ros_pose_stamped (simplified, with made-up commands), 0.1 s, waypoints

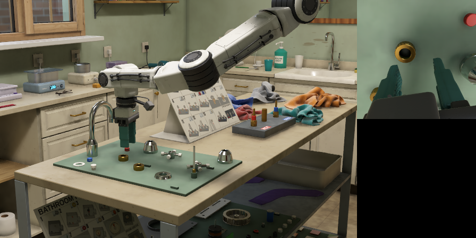R 857 56 71, 0 -1 -100, -2 -100 1, 47. Base. Camera 234 1588 529, 27 -94 -23, -96 -28 0
pose: {position: {x: 0.8567, y: 0.0558, z: 0.0709}, orientation: {x: 1.000, y: -0.010, z: -0.002, w: 0.004}}
gripper: {position: 0.0465}
base: {forward: 0.0000, left: 0.0000, turn_left: 0.000}

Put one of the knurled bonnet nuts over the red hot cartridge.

pose: {position: {x: 0.8673, y: 0.0707, z: 0.0485}, orientation: {x: 1.000, y: 0.023, z: 0.002, w: 0.003}}
base: {forward: -0.0001, left: 0.0005, turn_left: 0.000}
